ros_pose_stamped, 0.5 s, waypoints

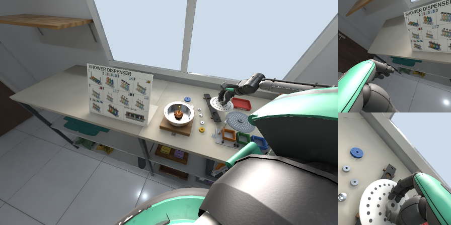R 337 -574 126, 3 -1 -100, 86 -51 3, 18, tips 15 31 124, 24 63 125, 7 65 125, -10 42 56, -22 42 51. L 381 196 391, 0 0 -100, -100 0 0, 96, tips 15 12 123, 21 -106 124, 4 -106 125, -13 -107 122, -28 -104 102. Base. Head -32 45. Camera 83 -43 554, 58 -37 -73, -53 -85 2
right_pose: {position: {x: 0.3371, y: -0.5740, z: 0.1265}, orientation: {x: 0.869, y: 0.495, z: 0.009, w: 0.011}}
right_gripper: {position: 0.0178}
right_thumb: {thumb_x: 0.0154, thumb_y: 0.0313, thumb_z: 0.1240}
right_index: {index_x: 0.0237, index_y: 0.0628, index_z: 0.1249}
right_middle: {middle_x: 0.0067, middle_y: 0.0653, middle_z: 0.1248}
right_ring: {ring_x: -0.0101, ring_y: 0.0419, ring_z: 0.0562}
right_little: {little_x: -0.0218, little_y: 0.0419, little_z: 0.0513}
left_pose: {position: {x: 0.3806, y: 0.1961, z: 0.3908}, orientation: {x: 0.707, y: -0.707, z: 0.000, w: 0.000}}
left_gripper: {position: 0.0960}
left_thumb: {thumb_x: 0.0151, thumb_y: 0.0120, thumb_z: 0.1231}
left_index: {index_x: 0.0211, index_y: -0.1057, index_z: 0.1242}
left_middle: {middle_x: 0.0040, middle_y: -0.1062, middle_z: 0.1253}
left_ring: {ring_x: -0.0125, ring_y: -0.1069, ring_z: 0.1216}
left_little: {little_x: -0.0281, little_y: -0.1044, little_z: 0.1022}
base: {forward: 0.0000, left: 0.0000, turn_left: 0.000}
head: {pan: -0.557, tilt: 0.785}

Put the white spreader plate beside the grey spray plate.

right_pose: {position: {x: 0.2485, y: -0.6549, z: 0.0796}, orientation: {x: 0.944, y: 0.329, z: 0.005, w: 0.014}}
right_gripper: {position: 0.0028}
right_thumb: {thumb_x: 0.0161, thumb_y: 0.0441, thumb_z: 0.1200}
right_index: {index_x: 0.0226, index_y: 0.0563, index_z: 0.1230}
right_middle: {middle_x: 0.0064, middle_y: 0.0578, middle_z: 0.1221}
right_ring: {ring_x: -0.0102, ring_y: 0.0421, ring_z: 0.0560}
right_little: {little_x: -0.0212, little_y: 0.0410, little_z: 0.0519}
left_pose: {position: {x: 0.3804, y: 0.1963, z: 0.3911}, orientation: {x: 0.707, y: -0.707, z: 0.000, w: 0.000}}
